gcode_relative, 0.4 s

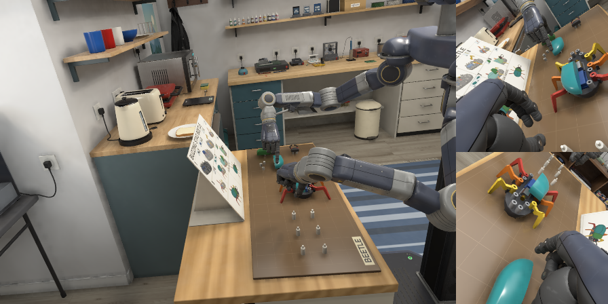R 551 -203 883, 0 -3 -100, -1 100 -3, 71, tips 15 -12 123, 15 105 124, 6 43 74, -10 40 66, -21 39 60. L 530 177 941, 9 -24 -97, -33 91 -26, 16, tips 15 -31 124, 23 -62 125, 6 -62 125, -10 -40 66, -21 -39 60. Base. Camera 643 1006 1480, 8 -90 -42, -99 -4 -12

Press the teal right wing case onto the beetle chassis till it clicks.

T1 G91 G1 X0.6 Y-0.1 Z-18.5 A0.0 B0.0 C0.0 S71.0
T2 G91 G1 X0.0 Y0.0 Z0.0 A0.0 B0.0 C0.0 S16.6
